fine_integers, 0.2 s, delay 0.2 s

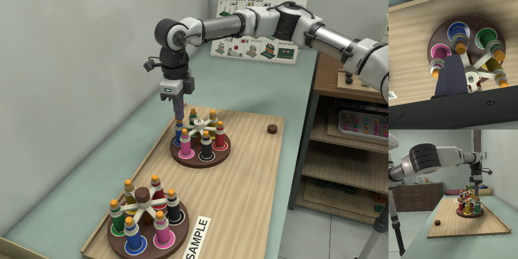R 769 155 135, -1 0 -100, 14 -99 0, 0. Base. Camera 406 742 576, 39 -71 -58, -89 -45 -5
76937,15495,13547,-31303,-2161,89,0,0,0,0

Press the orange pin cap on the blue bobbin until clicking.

78103,14306,11473,-31315,-2164,47,0,12,9,4
